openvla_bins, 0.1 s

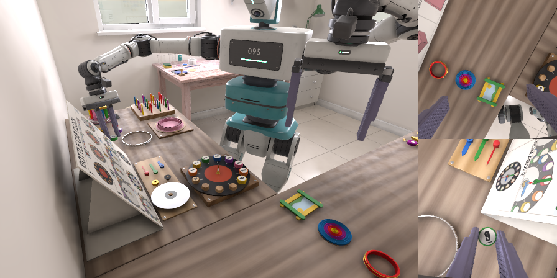R -381 -15 950, 23 94 25, -70 34 -62, 28. L 240 -27 500, -1 87 49, -91 -21 36, 128. Base. Camera 537, 1 -87 -49

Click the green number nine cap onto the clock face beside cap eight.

140 124 118 128 154 143 36 128 128 128 128 128 128 255 128 128 128
